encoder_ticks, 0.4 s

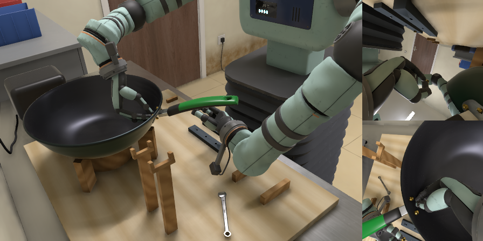R joints 62 41 -49 84 119 -90 108, 497 -48 1006, -51 72 -47, 62 -6 -78, 0, tips 13 37 104, 18 44 105, 4 43 105. L joints 86 37 -129 93 -102 -82 100, 387 -18 990, 33 -86 39, 84 46 29, 0, tips 15 -28 90, 16 -44 92, 6 -37 54. Torso joints 301. Base. Camera 831 484 1397, -52 -65 -56, -75 66 -7
2755,2515,1495,3005,3400,1026,3279,0,13,37,104,18,44,105,4,43,105,3031,2466,582,3101,888,1118,3190,0,15,-28,90,16,-44,92,6,-37,54,301,0,0,2048

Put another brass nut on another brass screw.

2755,2514,1494,3008,3398,1027,3281,0,13,41,102,17,41,104,4,43,105,2956,2453,657,2972,941,1080,3163,0,15,-33,88,16,-39,89,6,-37,54,301,0,0,2048
